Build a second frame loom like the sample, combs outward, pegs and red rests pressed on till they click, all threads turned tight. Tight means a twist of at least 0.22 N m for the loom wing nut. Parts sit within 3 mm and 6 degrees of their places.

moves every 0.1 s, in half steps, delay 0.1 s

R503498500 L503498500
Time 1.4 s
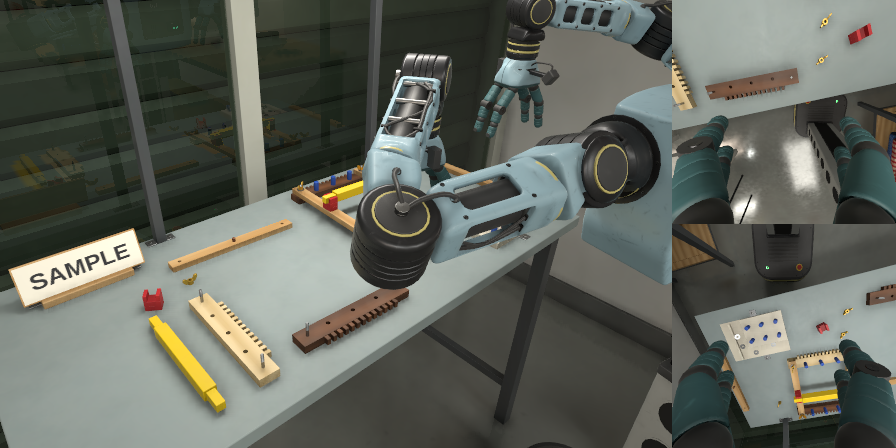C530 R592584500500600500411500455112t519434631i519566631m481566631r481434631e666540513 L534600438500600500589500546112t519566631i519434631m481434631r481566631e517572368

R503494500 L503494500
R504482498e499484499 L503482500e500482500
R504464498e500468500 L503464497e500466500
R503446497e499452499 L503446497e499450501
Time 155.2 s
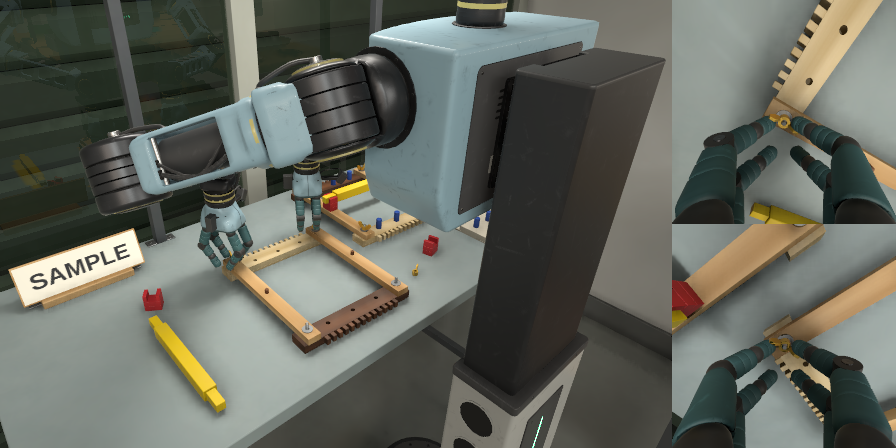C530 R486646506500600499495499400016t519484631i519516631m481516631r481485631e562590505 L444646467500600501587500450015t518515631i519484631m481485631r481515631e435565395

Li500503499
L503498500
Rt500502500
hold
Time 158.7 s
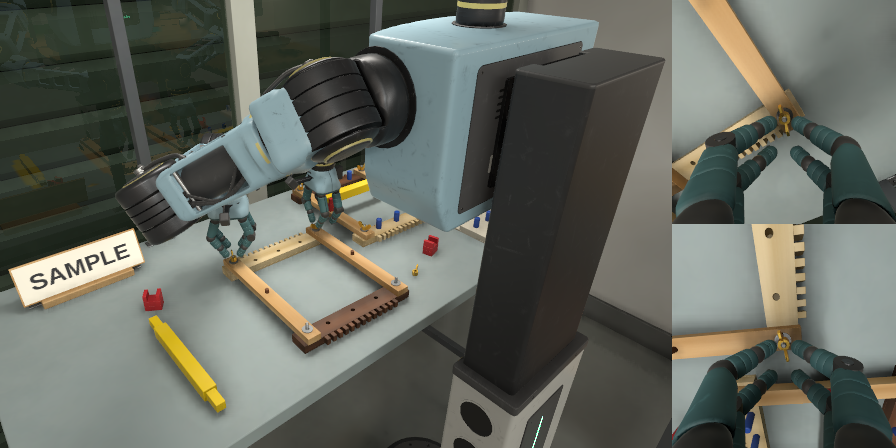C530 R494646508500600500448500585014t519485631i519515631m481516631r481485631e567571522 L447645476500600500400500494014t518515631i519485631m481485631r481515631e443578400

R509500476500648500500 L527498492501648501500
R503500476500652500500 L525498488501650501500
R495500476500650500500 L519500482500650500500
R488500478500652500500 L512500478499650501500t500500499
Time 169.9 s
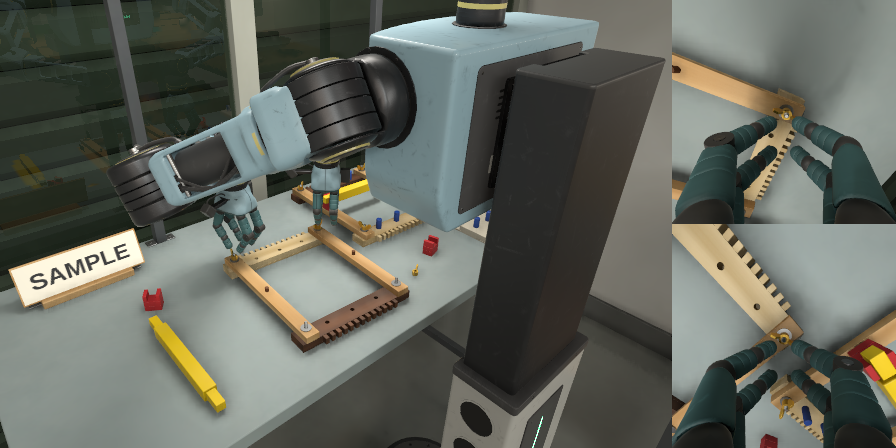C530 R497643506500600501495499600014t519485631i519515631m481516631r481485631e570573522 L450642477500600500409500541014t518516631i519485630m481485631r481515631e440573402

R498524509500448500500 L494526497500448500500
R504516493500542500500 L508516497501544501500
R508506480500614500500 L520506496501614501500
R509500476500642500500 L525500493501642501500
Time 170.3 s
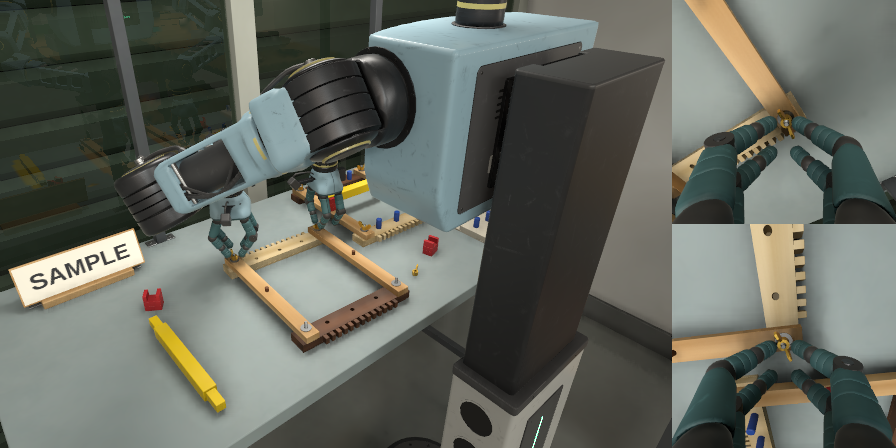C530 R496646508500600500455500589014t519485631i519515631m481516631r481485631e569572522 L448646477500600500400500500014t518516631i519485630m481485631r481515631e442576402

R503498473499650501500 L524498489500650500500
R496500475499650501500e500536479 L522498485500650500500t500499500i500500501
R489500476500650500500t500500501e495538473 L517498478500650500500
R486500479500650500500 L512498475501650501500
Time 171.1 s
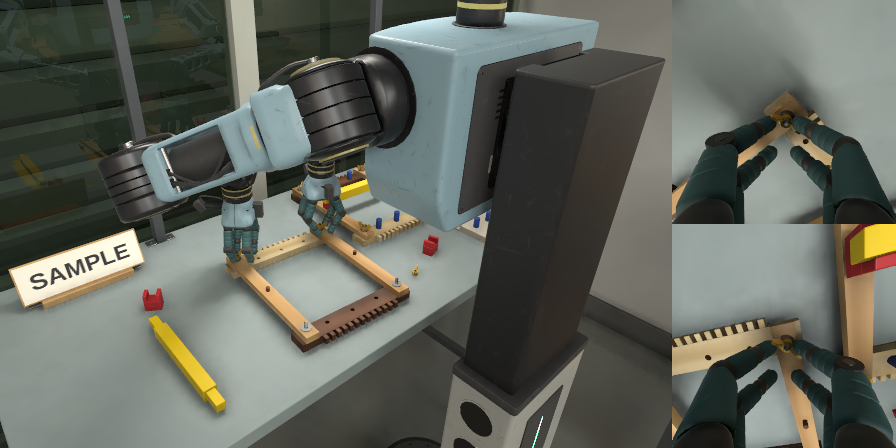C530 R493647501500600500595500530017t518485632i519518632m481516631r481485631e568583515 L452646472500600501517499599015t519516631i519484632m481485631r481515631e438570399

R478500504500650500500 L485498481500650500500t499499500
R478500509500650500500i500495499 L482498484500650500500i500501499
R481498515500650500500 L478500488500650500500t499500500i500502499
R485498519500650500500i500495499e487524467 L478500494500652500500
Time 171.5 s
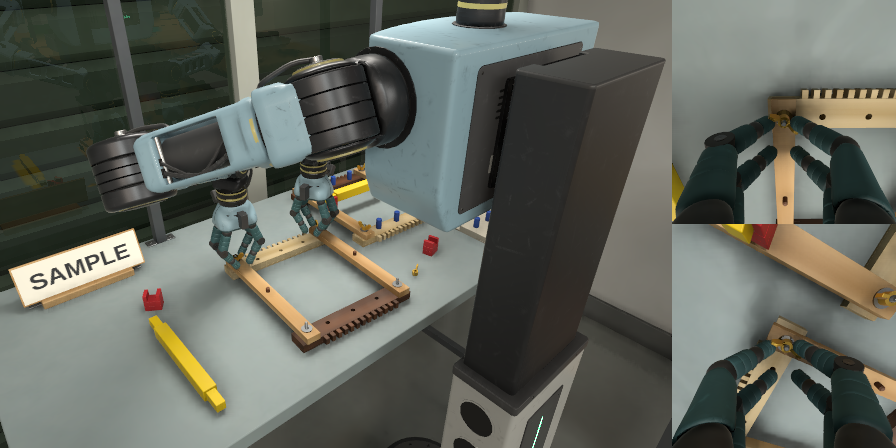C530 R489647502500600500584500445017t518484632i519517632m481516631r481485631e565587510 L450646468500600501587500549015t519514631i519483632m481485631r481515631e436565397

R491498522501652501500t501501499i500496498 L477498501501652501500
R498500523500644500500i500496498 L480498507501644501500t500501499i500504498
R502500515501602501500 L486498506500602503500
R503500508500554500500t500502499 L496498504499554501500t500501500
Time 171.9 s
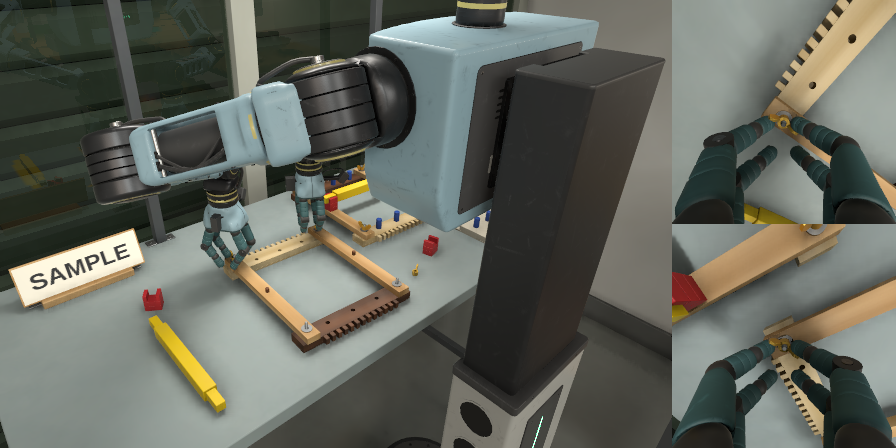C530 R487647505500600500511500401015t519483631i519515631m481516631r481485631e564591504 L446646468500600501593500464016t518515631i519483632m481485631r481515631e435563397

R503498503 L501498501i500504499
L503498500500504500500i500503499m500501500r500499500
Rt500502500 Lt500497499i500506498m500506498r500494498
Lt500493497i500510496m500510496r500490496
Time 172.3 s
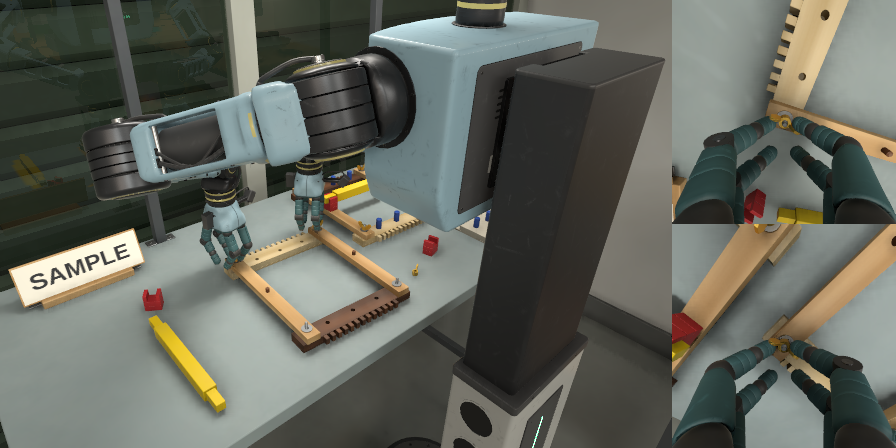C530 R487647506500600500487500401014t519484631i519514631m481516631r481485631e564592503 L445647469500600500582500443016t518516631i519484631m481485631r481515631e435562398

Ri500498500 Lt500495498i500508497m500508497r500492497
Li500506498m500504499r500496499
Lt500499500i500502500m500498501r500502501
R503498500t499502499i500498499 Li500501500
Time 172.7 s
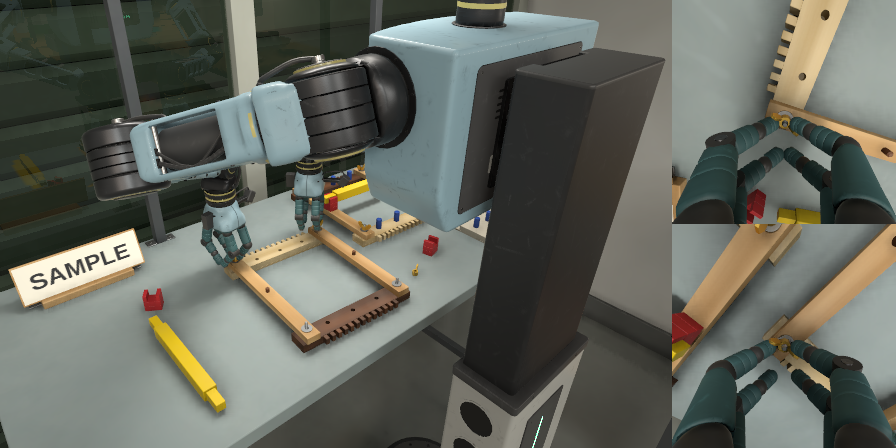C530 R487647507500600500487500401014t519484631i519515631m481516631r481485631e564592503 L445647469500600500582500443011t518514630i519487630m481492629r481508629e435562398

Lt500500501i500501500m500497501r500503501
Li500501500m500497501r500503501
Li500500501m500497501r500503501
Ri500498499 Lt500501500m500497501
Rt501501500 Lr500502501
R503494494501474501500 L506496497500474500500i500499500
R502488486501428501500 L512490492500428500500
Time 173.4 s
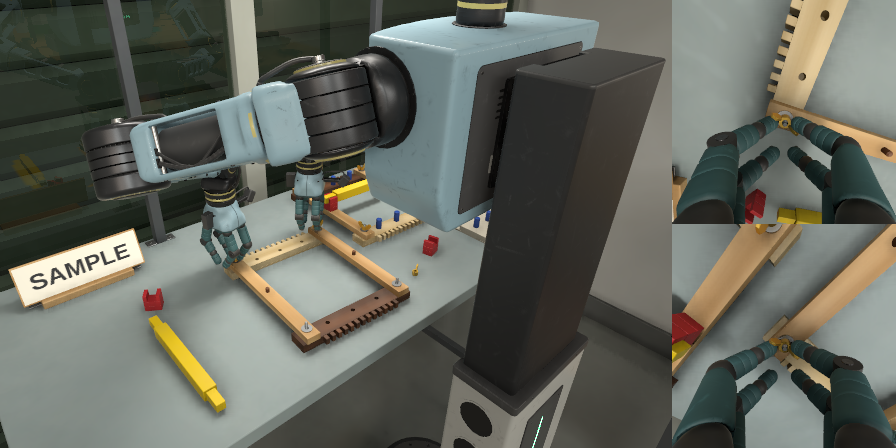C530 R487647507500600500488500401013t518485631i519515631m481516631r481485631e564592504 L445646469500600501583500444013t518515631i519486631m481488630r481512630e435562398

R503484479501384501500i500499500 L519486491499386499500i500500499m500498501r500502501
R509482476500360500500t500500501 L525482493499364499500i500499500m500497501r500503501
R515482478500352500500t500499501i500501501 L527482497499356499500
R519482479501350499500 L526484505500354500500e503506506
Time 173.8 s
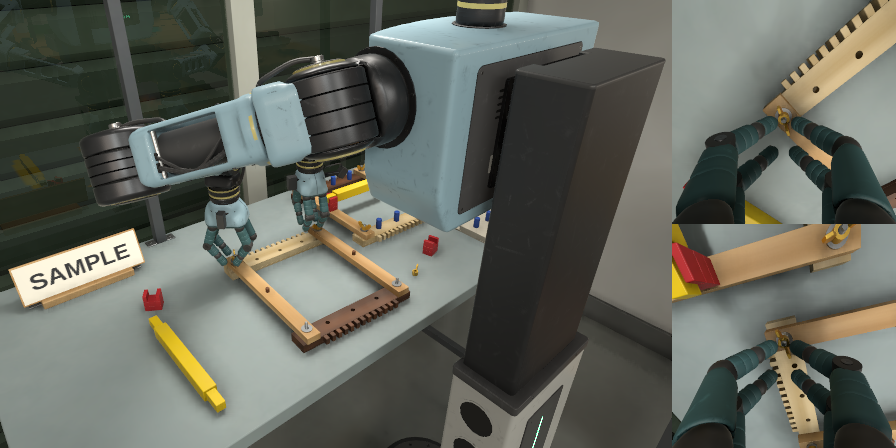C530 R488644503500600500550501414012t519486631i519514631m481516631r481485631e564589507 L448644468500600500600500504013t518515631i519485631m481486631r481514631e435563397

R522486485500348500500t500499500 L524488509500352500500r500501500
R525492490501348499500i500501500e515476528 L522492515499352501500
R528496496500350500500 L518496519500352500500
R527498500500350500500 L514498521500354500500
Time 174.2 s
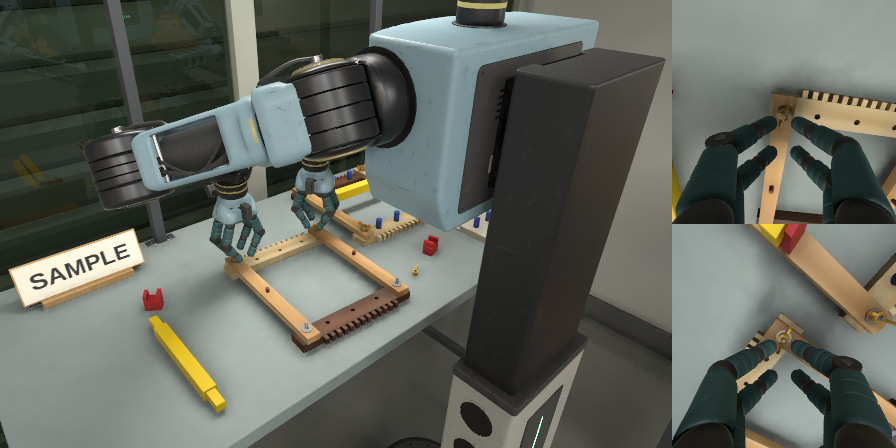C530 R491642501500600501599501485014t519485631i519515631m481516631r481485631e566584513 L451642469500600500562500579014t518515631i519485631m481485631r481515631e436565397

R526498507500350500500 L508498521500354500500
R523498510501350499500 L504498522500354500500
R521500516501350499500 L498500523500352500500
R518500519501350499500 L493500523500352500500
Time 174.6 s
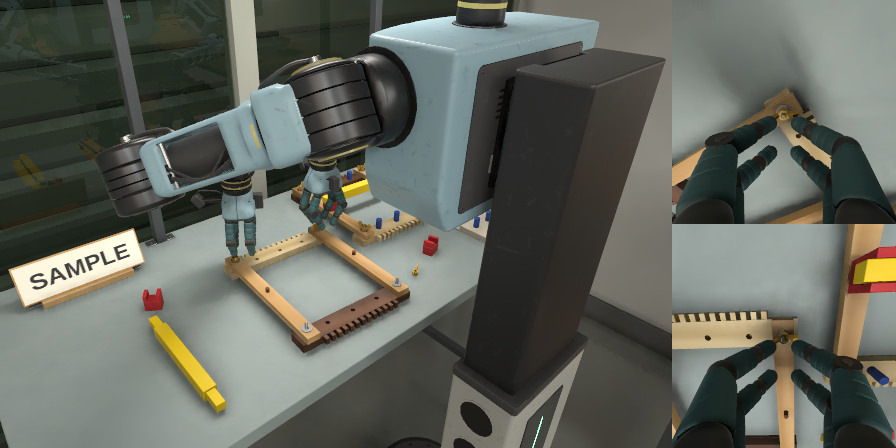C530 R495642502499600501574500567015t519485631i519515631m481516631r481485631e569579518 L452642473500600500481500598014t518515631i519485631m481485631r481515631e438568400

R512498522500350500500 L488500519500352500500
R507498525500350500500 L484498515500354500500
R500506524500348500500e495480509 L482506511500354500500
R494520522501348499500 L479520505500354500500
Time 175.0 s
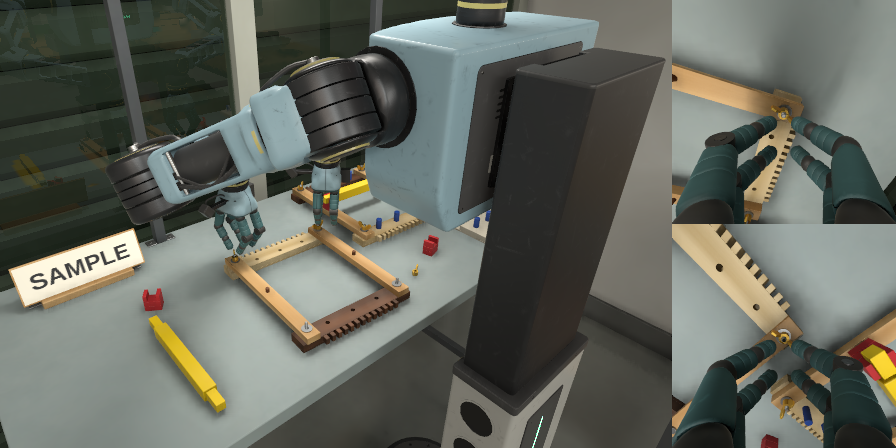C530 R497642506499600500495500600015t519485631i519515631m481516631r481485631e571573521 L450642477500600500413500549014t518515631i519485631m481485631r481515631e440572402

R495528512501402499500 L486528501
R500522500500496500500 L500522497500494500500
R508510485499582501500 L515510495500578500500
R510502477499630501500 L522502493501626501500
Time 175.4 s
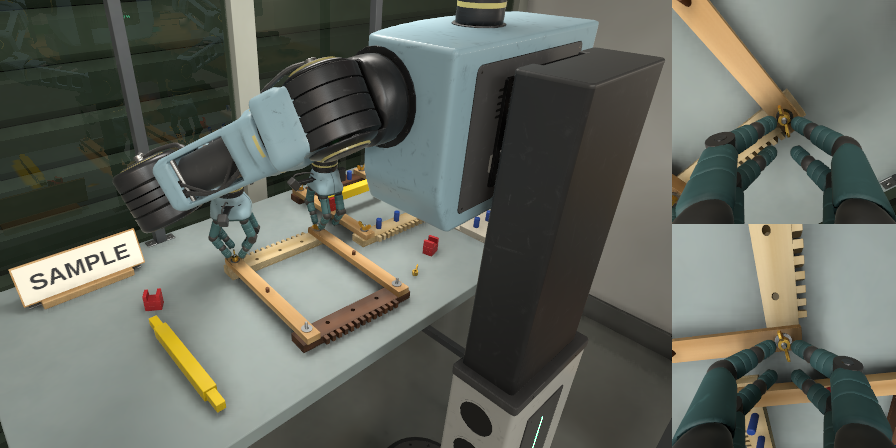C530 R496646508500600500455500589015t519485631i519515631m481516631r481485631e569572521 L448646477500600500400500509014t518515631i519485631m481485631r481515631e441575402

R509500476500646500500 L524498489501640501500
R502500474500650500500 L522500485500642500500
R495500476500650500500 L518498484500642500500e487476499
R491500478500650500500 L513500480500642500500
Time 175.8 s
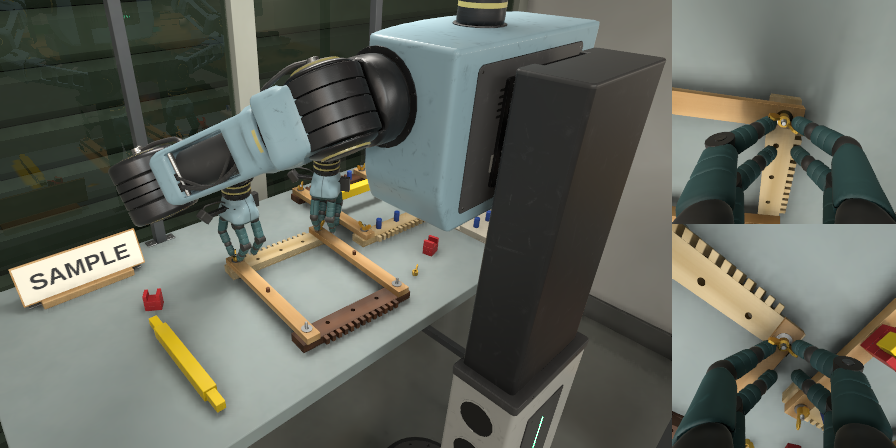C530 R497647504500600500536500593015t519484631i519516631m481516631r481485631e570577520 L452647475500600500437500578015t518515631i519485631m481485631r481515631e440573402

R486500482500650500500i500499500 L507498477500642500500
R482498487499650501500 L505500477500642500500
R481498491499650501500e486534468 L499500477500642500500
R479500497500650500500 L495498479500642500500
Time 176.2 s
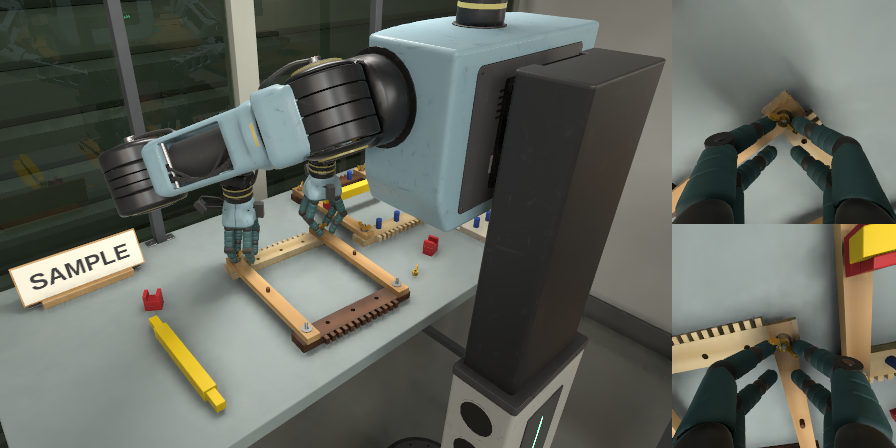C530 R494647501500600500595500532016t519484632i519516631m481516631r481485631e569582516 L453647472500600500516500599015t519515631i519484631m481485631r481515631e438569401

R479500502500650500500t500501499i500498499 L489498482500644500500i500501500
R478500507500650500500 L485500484500644500500
R481498512500648500500 L481500488500642500500
R485498516500648500500 L480500490500642500500
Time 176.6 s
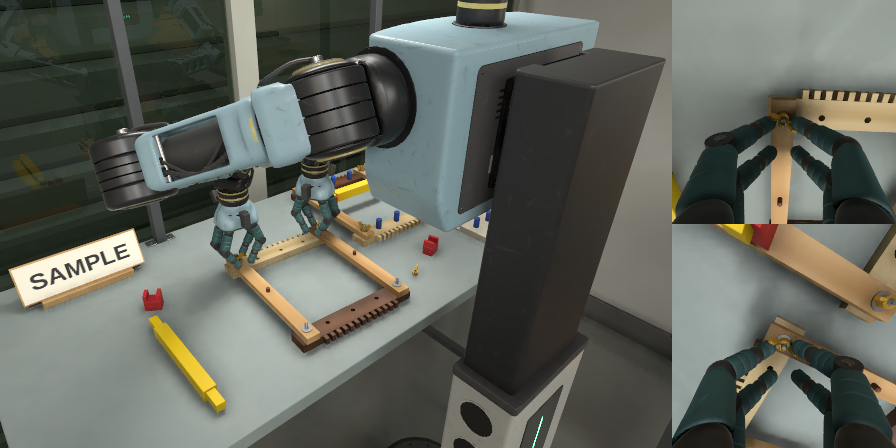C530 R490647502500600500585500447015t519484631i519516631m481516631r481485631e566587510 L451647469500600500584500554015t519515631i519484631m481485631r481515631e436566399

R490500520500648500500 L477498495500642500500t500500501
R495500523501650501500e493524469 L479498502500644500500i500502499
R499500518501624501500t500501500e497522473 L483498504500618500500
R502498513501576501500i500497500 L492500503500574500500
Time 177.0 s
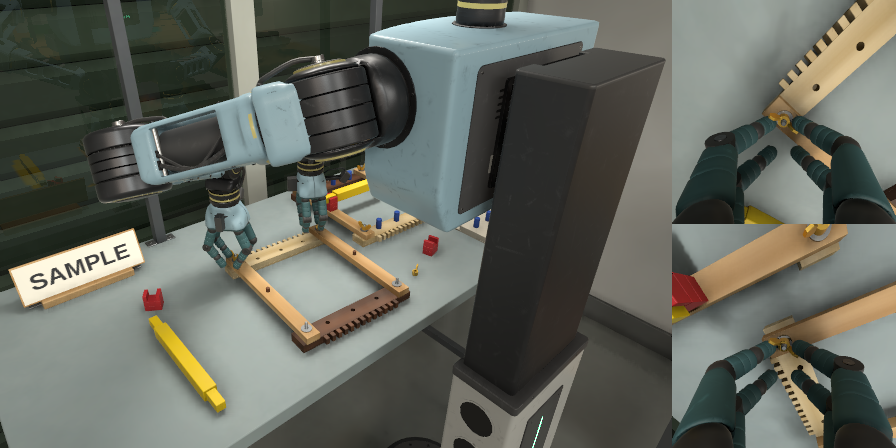C530 R488647505500600500514500401015t518484631i519516631m481516631r481485631e565590506 L447647468500600500597500474015t519516632i519485631m481485631r481515631e435563398

R503498506500532500500
Lt500499499
R503500500500502500500t500501500i500497499
hold
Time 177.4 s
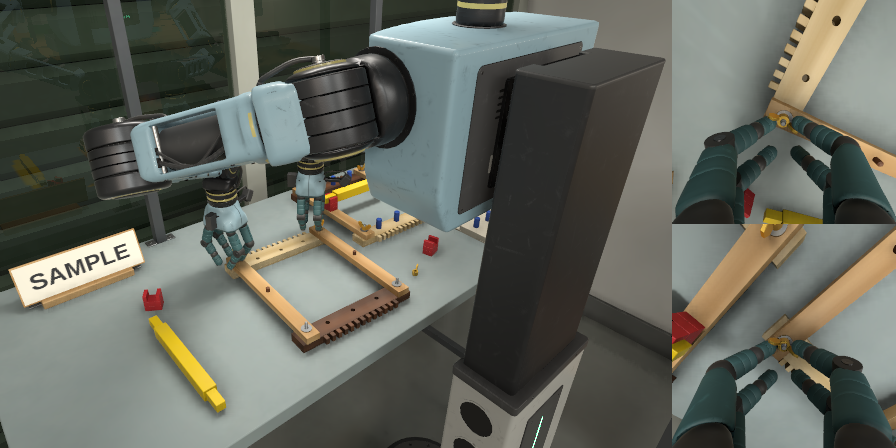C530 R488647506500600500491500400015t518484631i519516632m481516631r481485631e565592503 L446647469500600500588500453015t519515631i519484631m481485631r481515631e435562399

hold
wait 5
R502494491500450500500 L510492498500450500500
R503490481500402500500 L518486495500402500500
R507484477500362500500t501501500i500497499 L525482496500362500500
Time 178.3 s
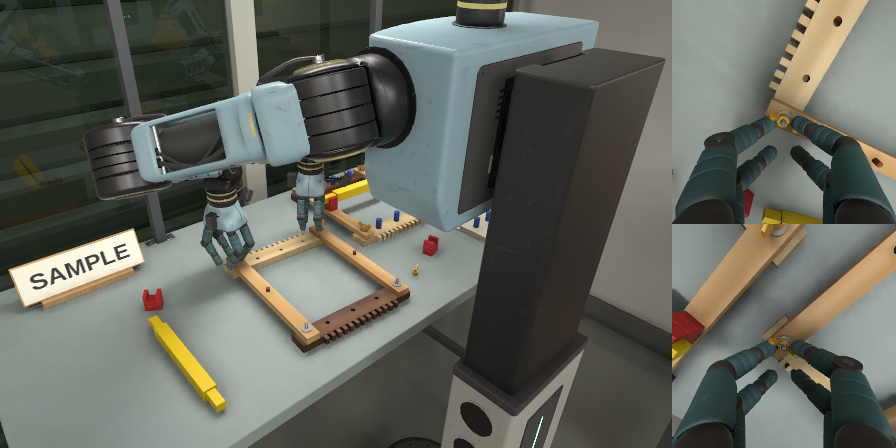C530 R488647506500600500496500400014t518485631i519515631m481516631r481485631e565592504 L446647469500600500591500459015t519515631i519485631m481485631r481515631e435562399

R513482477500352500500i500500499 L527482497500352500500i500500501e501506499
R518482481500350500500t500499500i500502500 L526482505500348500500i500499500e503506506
R521484484500350500500 L523484510500348500500
R524488489500350500500 L522488517499348499500
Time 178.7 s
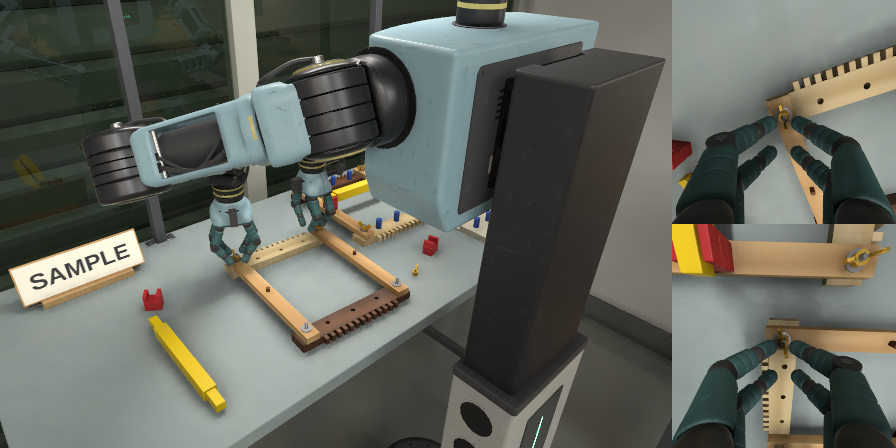C530 R489644502500600500571500430012t519485631i519514630m481516631r481485631e566588509 L450644468500600501592500539013t519515631i519485631m481485631r481515631e435563397

R527494492500350500500e517476529 L519494520499348499500
R528498499500350500500e518476528 L512498522499348499500
R529500504500350500500e517474526 L507498522499348501500
R526498510500348500500e514470526 L501498523499348501500
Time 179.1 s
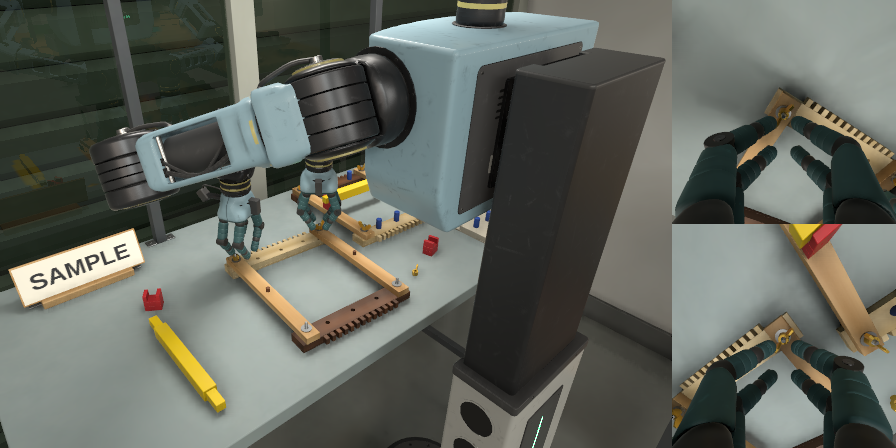C530 R494643501500600500598500522014t519484631i519515631m481516631r481485631e569582516 L453642472501600500516500599014t519515631i519485631m481485631r481515631e437567400

R522498515500348500500 L495498523500348500500
R518498519500350500500 L490500520500348500500
R512498522500350500500 L485500519500350500500
R507498522500350500500 L482500514500350500500
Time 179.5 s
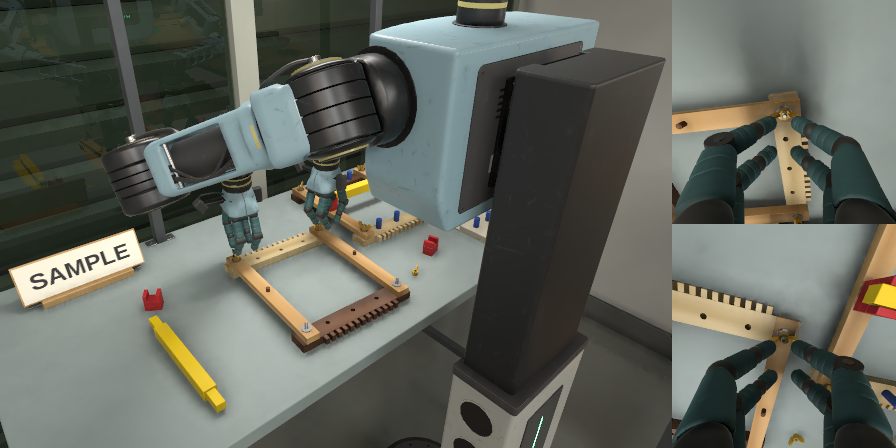C530 R497643503500600500554500584015t519484631i519515631m481516631r481485631e571578519 L452642476500600500442500581014t519515631i519485631m481485631r481515631e439569402

R502502524500350500500 L479502508499348501500
R498514523500350500500 L479514502500348500500
R492526520500356500500 L480526498500364500500
R493532513501398501500 L493526496500448500500
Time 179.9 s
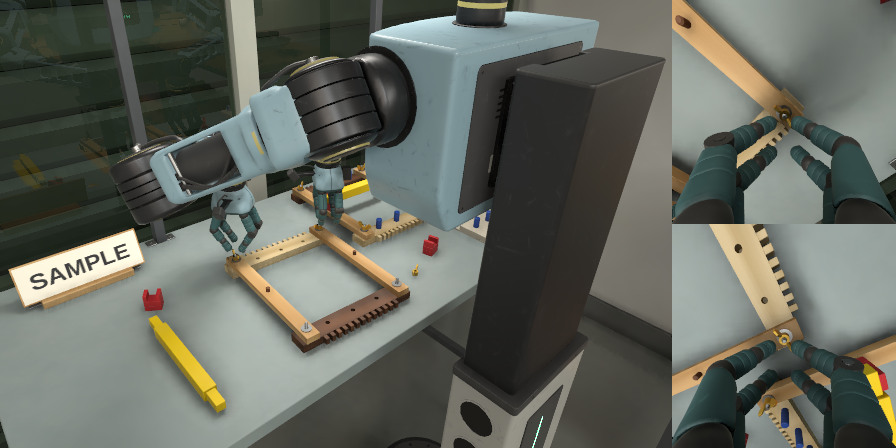C530 R497643507500600500470500595015t519484631i519515631m481516631r481485631e571572522 L448643478500600500400500506014t519515631i519485631m481485631r481515631e440573403

R495528506501446501500 L508516497500544500500
R500520500 L520504499501616501500
R501512499500496500500 L527500497501644501500
L527500492501650501500
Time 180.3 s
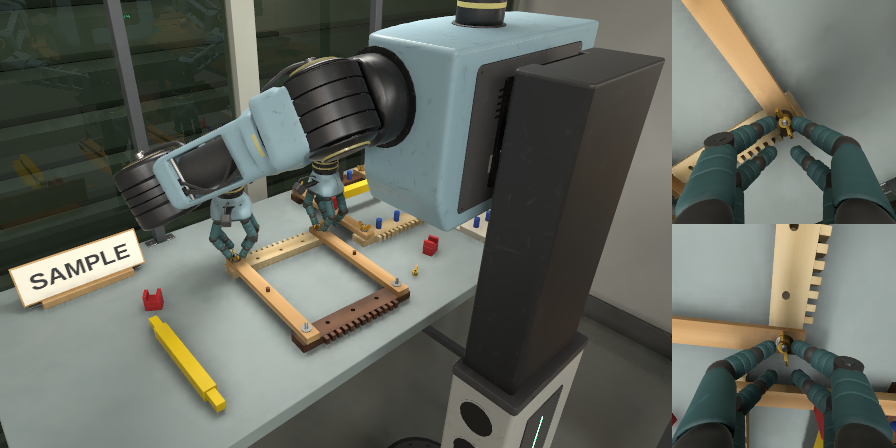C530 R496648509500600500431500573014t518485631i519515631m481516631r481485631e569572522 L448647478501600500400501505014t519515631i519485631m481485631r481515631e441574403

L522500488500652500500
Ri500500501 L518500484500652500500
L516500479500652500500t499500500e487478493
L510498477500652500500t499500500e485474489
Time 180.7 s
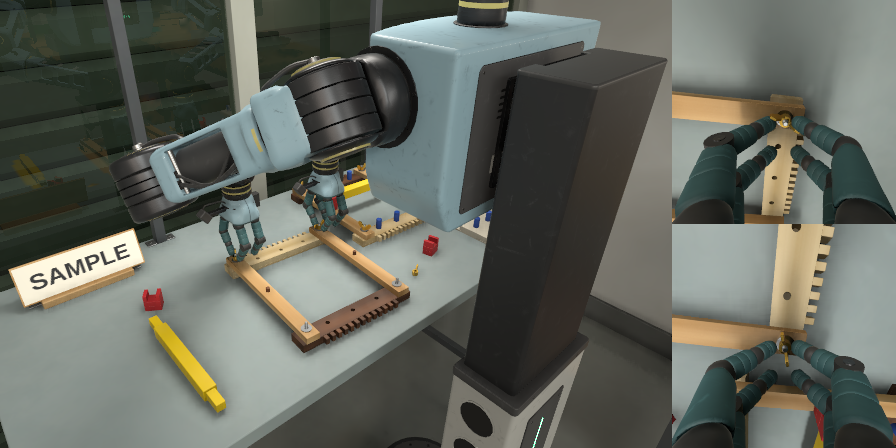C530 R496648509500600499431500572014t518485630i519515630m481516631r481485631e569572522 L452647476500600500441500581015t519515631i519484631m481485631r481515631e440572403

L506498476500652500500i500501501
Rt501500501 L500498476500652500500
L495500479500648500500i500502500
Ri500501501 L492500482500632500500
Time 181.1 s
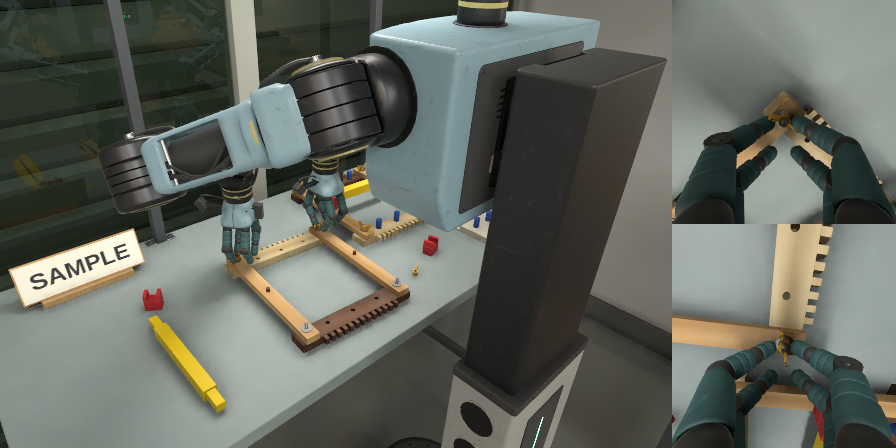C530 R496648509500600499431500572014t518485631i519515631m481516631r481485631e569572522 L452647471499600500536500593017t519516631i519483632m481485631r481515631e437567400

L491500486499612499500i500503499
Ri500501501 L491500489499598499500t498499500i500504499
L490500493499592499500
Rt500499501 L488500495500592500500i500505499
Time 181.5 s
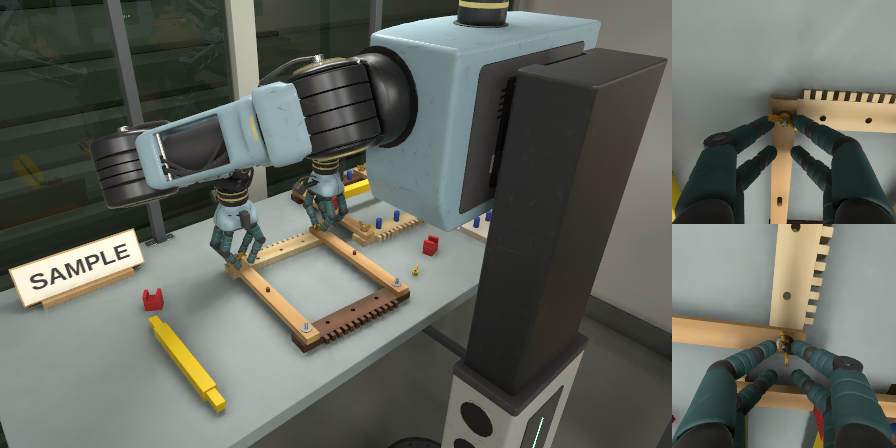C530 R496648509499600499431500572014t519485631i519515631m481516631r481485631e569572522 L451647469500600500582500558017t520516631i519482632m481485631r481515631e436565399

L488500495500588500500t497499500
L493500496500564500500i500506498
Ri500502501 Li500507498
Lt496498499
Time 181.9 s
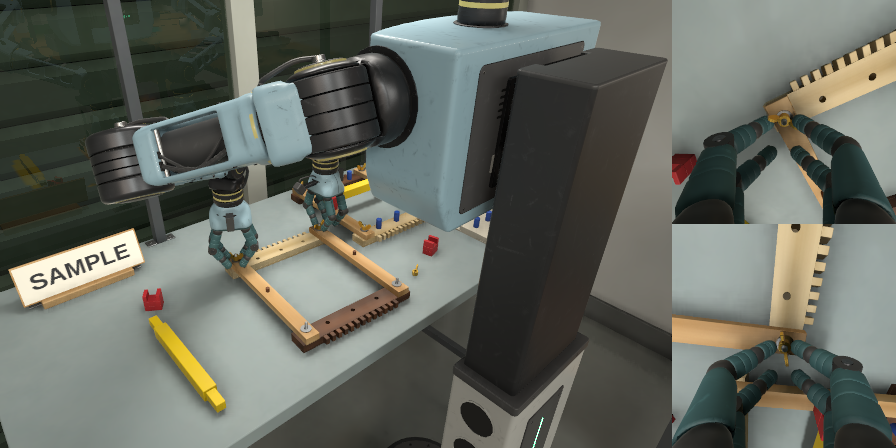C530 R496648509499600499431500572014t518485631i519515631m481516631r481485631e569572522 L449646468500600500599500514018t520516632i519482632m481485631r481515631e435563398

Li500508497
hold
L503500500i500509497
L507500501500482500500
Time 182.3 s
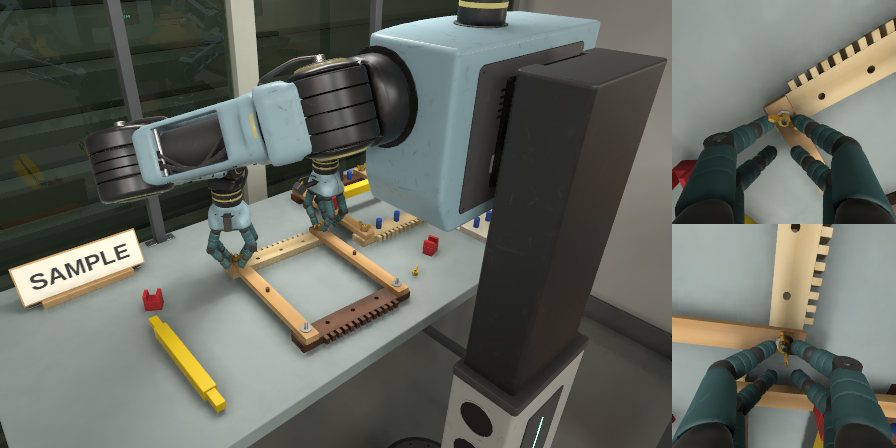C530 R496648509500600499431500572014t518485631i519515631m481516631r481485631e569572522 L448647468500600500600500510018t520516631i519482632m481485631r481515631e435563398

Rt501499501 L511500502500440500500t495497499i500509497
R503506500 L517500505500400500500i500510497
R503498500i500503501 L520500508500378500500i500510497e506514508
R504492496501528499500 L519502509500394500500t497498498e505510510
